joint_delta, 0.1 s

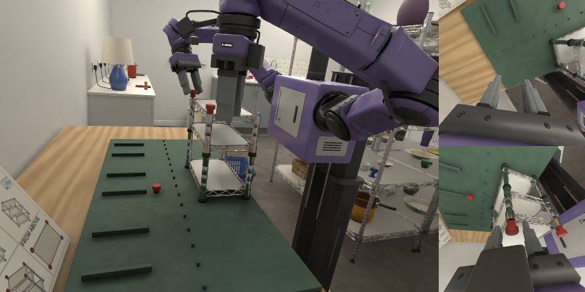R joints 140 22 50 83 17 -98 123, 465 -44 294, -29 40 -87, -82 -58 0, 42. L joints 145 68 62 93 -8 -149 -125, 445 410 318, 0 0 -100, -50 -86 0, 42. Torso joints 672. Base. Camera 557 860 407, -21 -93 -32, -98 19 10

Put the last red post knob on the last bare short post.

R504497503473522461509500 L431452516506437610521500 B500500500
